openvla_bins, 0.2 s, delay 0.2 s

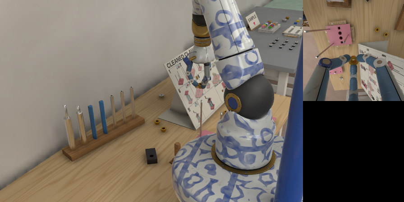R 181 -66 1235, 4 88 48, -32 -44 84, 18, tips 0 -17 146, 15 9 146, -15 9 147. Base. Camera 785, -5 -87 -48

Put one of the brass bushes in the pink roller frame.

135 135 121 128 108 119 6 128 128 128 128 128 128 128 128 128 128 128 128
